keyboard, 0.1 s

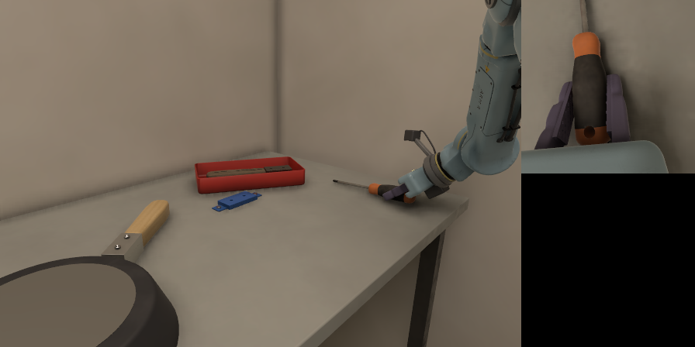R 298 277 721, -53 63 56, 72 0 69, 32. Camera 293, 0 31 95, 100 1 0

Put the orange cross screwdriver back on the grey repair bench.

> d1 z15
